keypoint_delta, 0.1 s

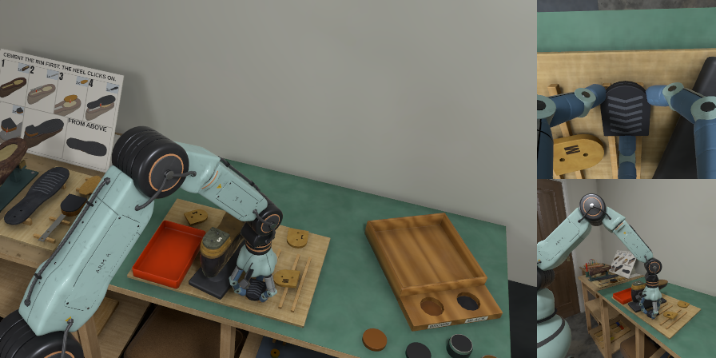R 45 1111 927, 0 100 -1, -67 1 74, 48, tips 0 -30 146, 24 15 146, -33 20 146. Base. Camera 1141, 4 63 77, 100 -7 0

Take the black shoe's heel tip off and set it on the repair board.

R500500500490499510509499489t500508497i490494496m509494497
